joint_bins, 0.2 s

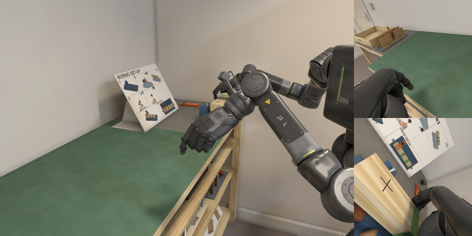R joints -34 46 58 104 33 -64 3, 246 -729 93, -5 -41 -91, 84 -51 18, 50, tips 16 13 125, 24 78 126, 7 79 126, -10 43 56, -22 42 51. L joints 55 13 -47 105 15 -99 82, 545 26 174, 23 -33 -91, -90 -43 -7, 44, tips 14 -6 125, 15 -87 125, 6 -44 74, -10 -40 66, -21 -39 59. Torso joints 320. Base. Camera 688 711 498, -12 -94 -32, -99 13 0

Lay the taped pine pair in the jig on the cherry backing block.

130 116 127 134 119 143 130 93 128 128 128 128 128 128 128 128 128 128 128 128 128 128 128 128 128 128 128 128 128 128 118 128 128 128 128 128 128 128 128 128 128 128 128 128 128 128 128 128 128 128
